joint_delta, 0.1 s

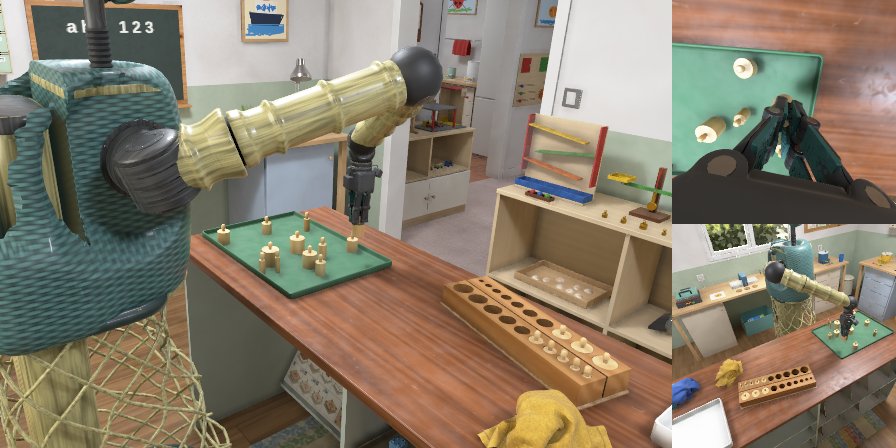R joints 112 21 54 100 -72 -61 79, 722 -7 158, 0 0 -100, -20 -98 0, 5. Torso joints 694. Base. Camera -284 -1191 727, 57 74 -36, 80 -60 3

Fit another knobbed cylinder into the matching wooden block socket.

R508545484510494496464495 B500500500
